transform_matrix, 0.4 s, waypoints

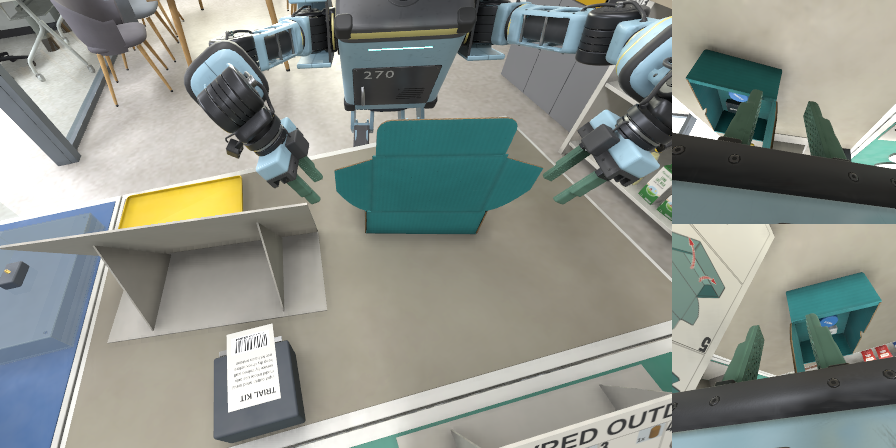R 662 -194 159, -2 47 -88, -100 1 3, 46. L 665 244 156, -3 -46 -88, 100 0 -4, 46. Base. Camera 1088 -102 587, -61 -8 -78, -5 100 -7
right matrix: -0.021 -0.999 -0.024 0.662 -0.881 0.007 0.474 -0.194 -0.473 0.031 -0.880 0.159; gripper: 0.046
left matrix: -0.018 0.999 -0.031 0.665 0.886 0.002 -0.465 0.244 -0.464 -0.036 -0.885 0.156; gripper: 0.046
base: 0.000 0.000 0.000

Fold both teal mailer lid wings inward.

right matrix: -0.027 -0.999 -0.022 0.661 -0.881 0.013 0.473 -0.150 -0.472 0.032 -0.881 0.159; gripper: 0.006
left matrix: -0.030 0.999 -0.035 0.664 0.884 0.011 -0.467 0.199 -0.466 -0.045 -0.883 0.156; gripper: 0.006
